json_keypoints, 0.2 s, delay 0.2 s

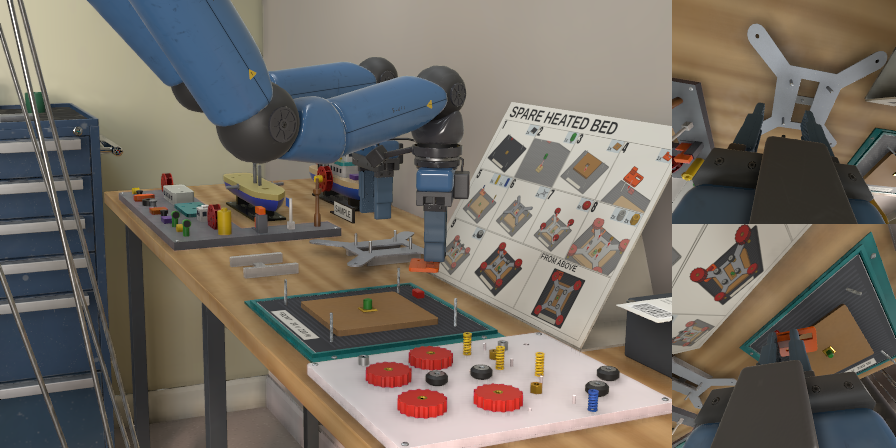R 570 -27 70, 0 0 -100, -53 -85 0, 18. L 628 307 68, 0 0 -100, -2 -100 0, 54. Base. Camera -97 -1289 405, 37 91 -20, 93 -38 0
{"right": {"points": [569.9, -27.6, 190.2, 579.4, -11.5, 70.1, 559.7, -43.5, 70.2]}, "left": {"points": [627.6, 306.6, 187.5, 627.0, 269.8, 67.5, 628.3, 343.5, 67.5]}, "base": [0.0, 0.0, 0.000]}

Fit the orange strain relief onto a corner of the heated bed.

{"right": {"points": [573.1, 5.9, 190.8, 575.5, 16.1, 70.9, 570.4, -3.3, 70.8]}, "left": {"points": [627.6, 306.6, 187.5, 627.0, 269.7, 67.6, 628.3, 343.4, 67.5]}}
